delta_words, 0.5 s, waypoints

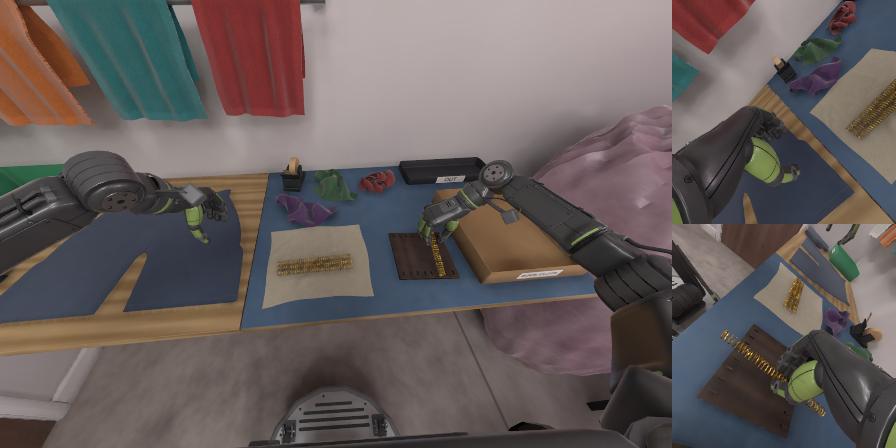R 272 494 410, 2 100 -1, -100 2 -4, 12, tips 16 26 125, 21 54 125, 3 52 126, -12 50 122, -27 49 110. L -281 375 350, 0 100 -1, -13 -1 -99, 52, tips 15 -13 124, 21 -80 125, 4 -80 125, -12 -81 122, -27 -83 109. Base. Head -3 46. Camera 1345, 0 72 69, 100 0 0

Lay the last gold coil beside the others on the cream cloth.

R left 146 up 9 away 3 tipnear 2 cw 31 tipright 8 close 12t499512497i499495498m500496498r500498499l500500500 L right 0 open 1t500500500i500499500m500500500r500500500l500500500 B500500500
